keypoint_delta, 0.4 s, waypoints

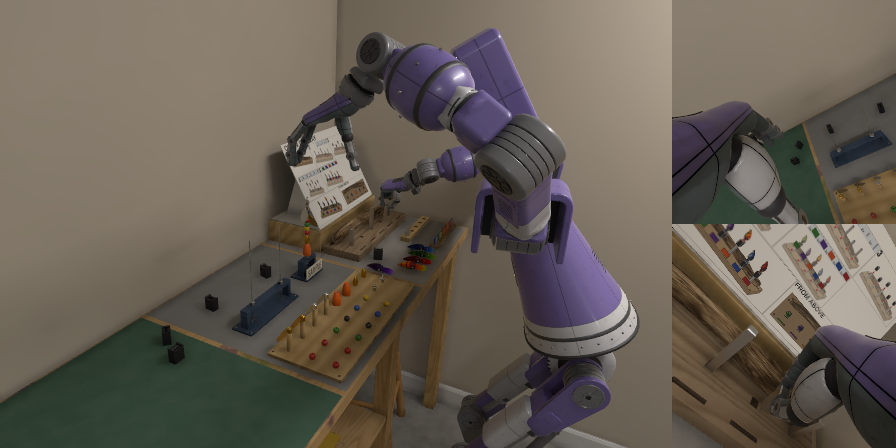R 202 618 1669, -9 95 30, -88 -22 43, 0, tips 15 36 124, 16 58 125, 7 44 64, -10 41 56. L -14 248 913, 0 100 0, 94 0 -33, 96, tips 15 12 123, 21 -106 124, 4 -106 125, -13 -107 122. Base. Camera 711, 1 38 92, 100 -3 0

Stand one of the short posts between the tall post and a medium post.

R486522497490492522498492517t501510497i501491497m500501498r500502499 L500500500 B500500500
